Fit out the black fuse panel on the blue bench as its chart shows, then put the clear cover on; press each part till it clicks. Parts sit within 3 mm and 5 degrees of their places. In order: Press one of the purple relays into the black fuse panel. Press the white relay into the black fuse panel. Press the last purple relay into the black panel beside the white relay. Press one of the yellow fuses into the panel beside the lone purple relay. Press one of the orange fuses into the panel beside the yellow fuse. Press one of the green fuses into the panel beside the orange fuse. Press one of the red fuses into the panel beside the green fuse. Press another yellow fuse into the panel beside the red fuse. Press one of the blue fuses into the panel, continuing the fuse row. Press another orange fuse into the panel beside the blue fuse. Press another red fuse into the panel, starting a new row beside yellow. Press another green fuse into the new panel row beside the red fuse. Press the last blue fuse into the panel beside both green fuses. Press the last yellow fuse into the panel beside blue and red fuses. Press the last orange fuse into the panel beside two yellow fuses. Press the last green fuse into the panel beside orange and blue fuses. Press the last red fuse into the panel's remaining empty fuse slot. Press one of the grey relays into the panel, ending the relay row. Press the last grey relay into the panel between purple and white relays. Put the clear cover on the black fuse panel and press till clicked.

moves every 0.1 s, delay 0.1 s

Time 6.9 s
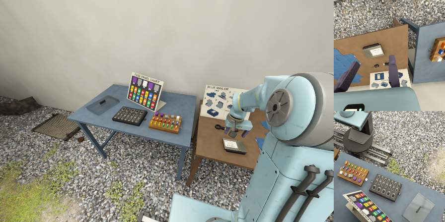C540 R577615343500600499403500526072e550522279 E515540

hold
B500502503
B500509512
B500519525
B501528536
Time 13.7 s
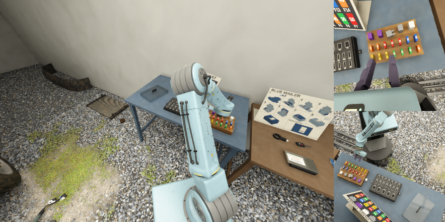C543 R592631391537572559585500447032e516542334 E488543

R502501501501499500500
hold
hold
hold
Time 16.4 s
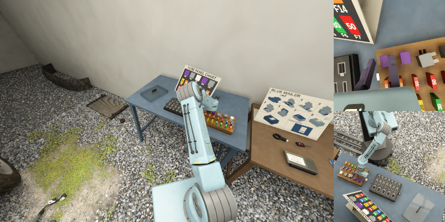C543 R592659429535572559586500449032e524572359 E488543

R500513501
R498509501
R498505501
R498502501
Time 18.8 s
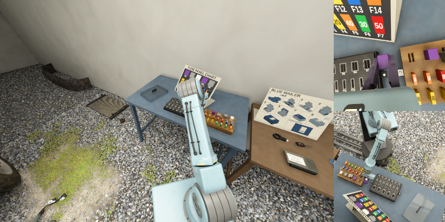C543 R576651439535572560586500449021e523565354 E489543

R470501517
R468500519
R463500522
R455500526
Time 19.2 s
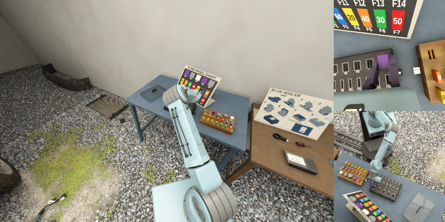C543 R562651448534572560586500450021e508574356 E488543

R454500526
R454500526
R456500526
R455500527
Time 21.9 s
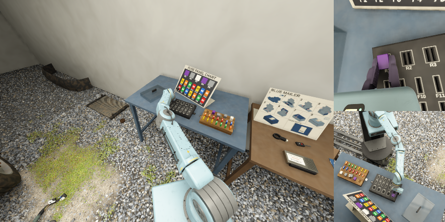C543 R519664474535571562586502450021e496617362 E488543

R501515500
R501506500
R501501500
R501499500
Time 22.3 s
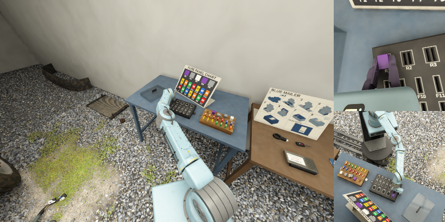C543 R519664474534571561586502449021e495616362 E488543

R501498500
hold
hold
R500498500499500500511
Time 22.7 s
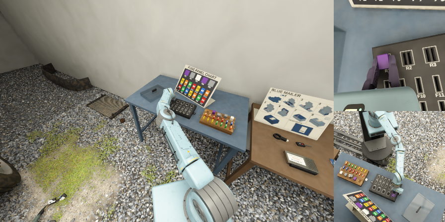C543 R519664473534572560586501450021e496616362 E488543

hold
hold
hold
R501495499
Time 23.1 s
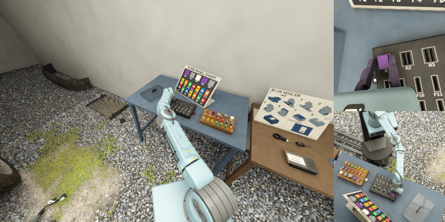C543 R519663473534572560586501450032e497615362 E488543

R502484499
R506477496
R513478492
R523485487
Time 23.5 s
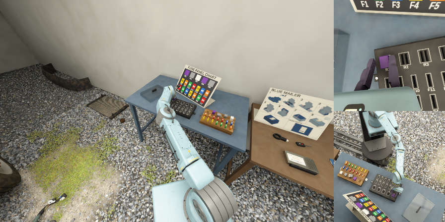C543 R520657473534573560586501450032e495611361 E488543

R535492480
R543497475
R545499473
R547500472e511463496
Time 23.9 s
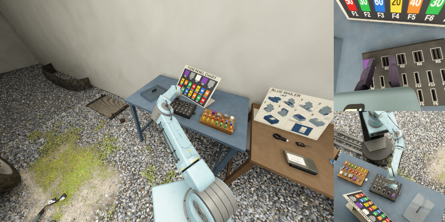C543 R534653465534573560586501450032e492599358 E488543

R548500472
R547500473
R547500473
R544499475
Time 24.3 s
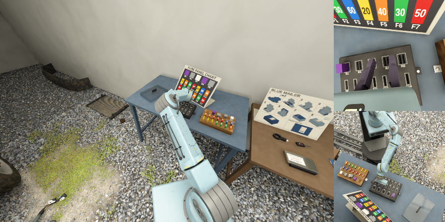C543 R554654453534573560586501449032e499584357 E488543

R537500479500500500500
R530501482
R528500483e534479496
R527499484500500499500e521489498
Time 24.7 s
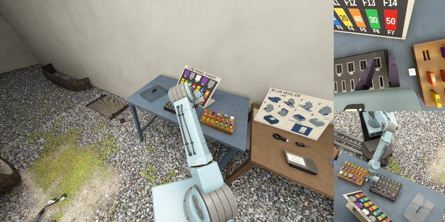C543 R570654443534572560586501449032e517569356 E488543

R523501487
R523500487
R526500485
R535500480
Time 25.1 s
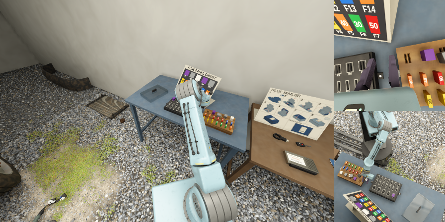C543 R581653436535572560586500449032e522567356 E488543

R544501474
R547500472
R548500472
R547500473
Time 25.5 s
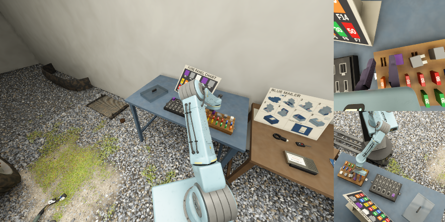C543 R599653426535572560586500449032e527568357 E488543

R548500472
R548500472
R545500474
R539502477
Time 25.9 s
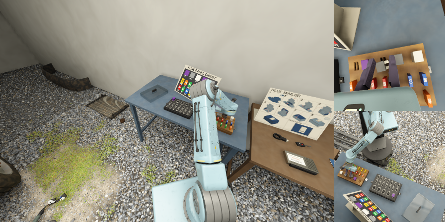C543 R619653414535572560586500449032e541568358 E488543

R531504481
R521508487
R512509493
R505508498
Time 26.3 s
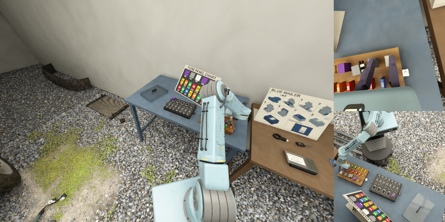C543 R633655406535572560586501449032e551570357 E488543

R502506500
R500503500
hold
hold
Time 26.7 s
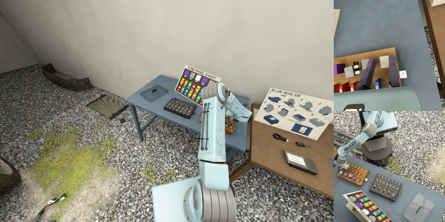C543 R634658405535572560586500449032e553572358 E488543

hold
R500506500
R500512500
R500514500
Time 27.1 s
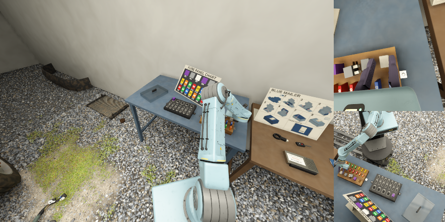C543 R634659405535572560586500449032e553572359 E488543

R499512500
R498509501
R498506502
hold
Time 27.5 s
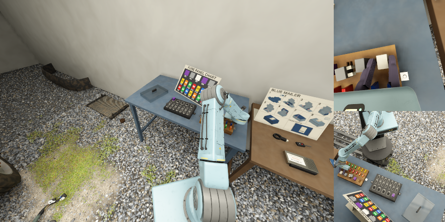C543 R634664406535572560586500449032e553576360 E488543

hold
R500500500500500500468
hold
hold
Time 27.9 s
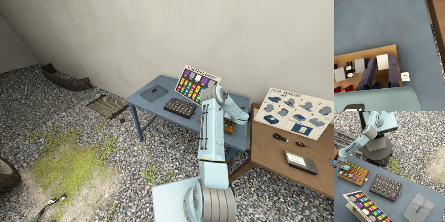C543 R633664406535572560586500449025e553577360 E488543

hold
hold
hold
R500498500
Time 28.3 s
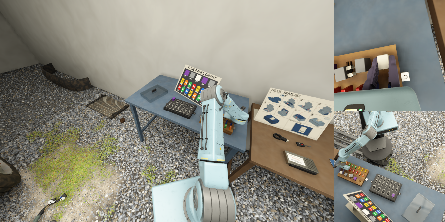C543 R633664406535572560586500449021e553577360 E488543

R500491500
R499482500
R496475502
R491473505
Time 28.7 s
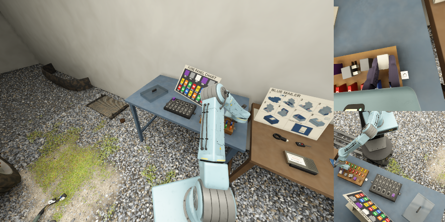C543 R633659406535572560586500449021e553574359 E488543

R482479511
R472487516
R463495522
R457498525e466500502
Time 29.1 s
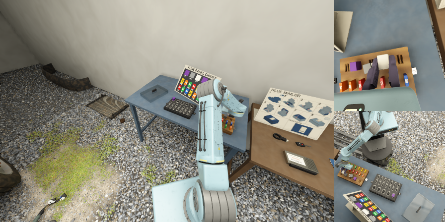C543 R624651411535572560586500449021e546567356 E488543

R454500527
R453500528
R453500528
R453500527
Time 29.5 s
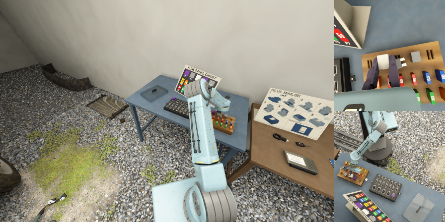C543 R604651423535572559586500449021e532567357 E488543

R454500526
R455500527
R457500526
R461500523e487502499
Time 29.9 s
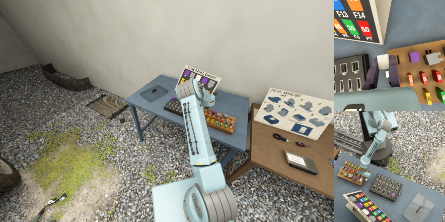C543 R584652435535572559586500449021e523566355 E488543

R465499520e480508501
R465500520e468519503
R467500520e462526503
R462500522e460531503
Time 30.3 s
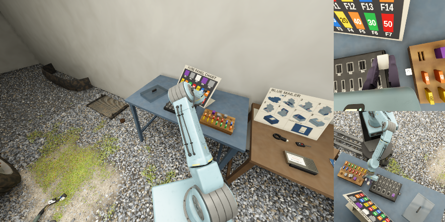C543 R569651444535572560586500449021e514570356 E488543

R457500525500500501500e462534502
R455501526
R456501526
R461505522
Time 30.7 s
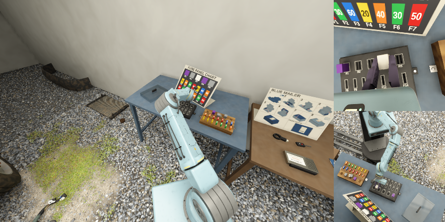C543 R551651455534573560586501450021e498584357 E488543

R472510516
R483514511
R492515505
R497513502
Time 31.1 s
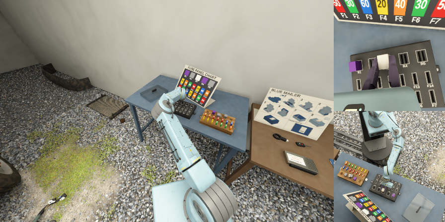C543 R540656461534573560586501449021e492596357 E488543

R499509501
R500505500
hold
hold
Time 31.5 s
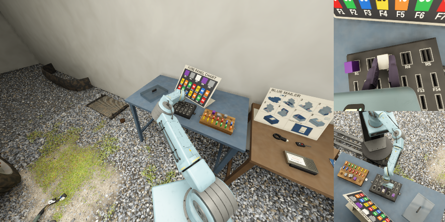C543 R539659461534572560586501449021e492599358 E488543

hold
R500503499
R500506499
R500508500500500499500
R500508500
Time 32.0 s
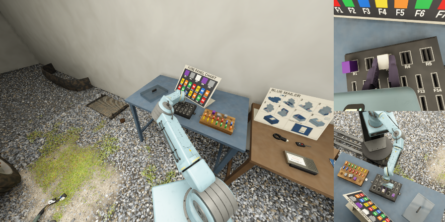C543 R539661461534572560586501449021e492599358 E488543

R500509500
R501514499
R501521500
R501527500
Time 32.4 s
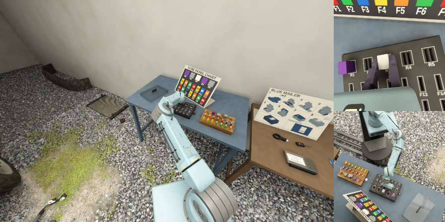C543 R539663462535571561586501449021e492601359 E488543

R500528500
hold
R501515499
R501506499
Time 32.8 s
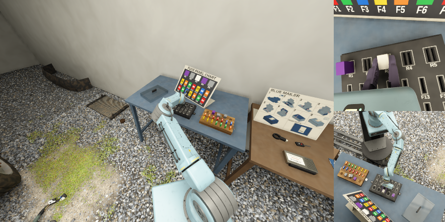C543 R539664462535570562586502449021e492603360 E488543

R501501499
R500498499
hold
hold
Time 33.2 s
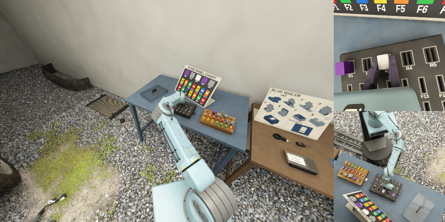C543 R539664461535572560586501449021e492602358 E488543

R500498499499500500511
hold
hold
hold
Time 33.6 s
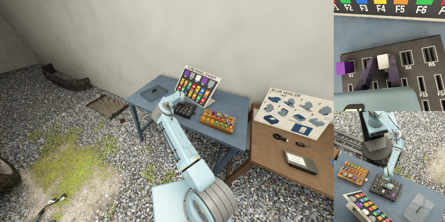C543 R540664461535572560586500449032e492602359 E488543

R501494499
R502484499
R506477497
R511478493
